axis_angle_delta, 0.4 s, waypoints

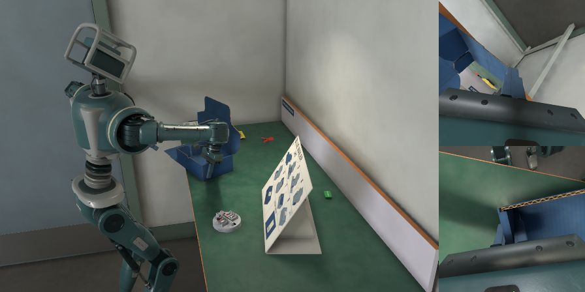R 416 -122 26, -31 0 -95, 2 100 -1, 9. L 365 313 28, 62 -39 -68, 2 88 -48, 0. Base. Camera -457 -1549 944, 50 76 -42, 82 -57 -6

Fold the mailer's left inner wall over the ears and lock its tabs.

right position: 0.0 0.0 -0.6; rotation: -0.26 0.86 0.44 0.3; gripper: 0.0
left position: 1.3 -2.2 -3.5; rotation: -0.05 -0.94 0.32 9.0; gripper: 0.0
base: 0.0 0.0 0.0
